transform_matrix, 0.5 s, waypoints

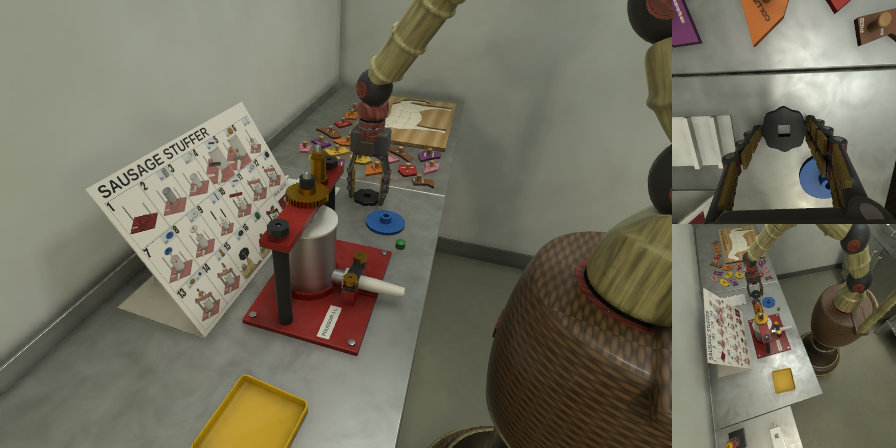R 616 -182 20, -1 0 -100, -96 -28 1, 70. Camera 185 618 560, 45 -68 -58, -83 -56 2
matrix: 0.279 -0.960 -0.007 0.616 -0.960 -0.279 0.001 -0.182 -0.003 0.007 -1.000 0.020; gripper: 0.070

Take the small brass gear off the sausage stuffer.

matrix: 0.278 -0.960 -0.005 0.616 -0.961 -0.278 -0.004 -0.181 0.002 0.006 -1.000 0.019; gripper: 0.084
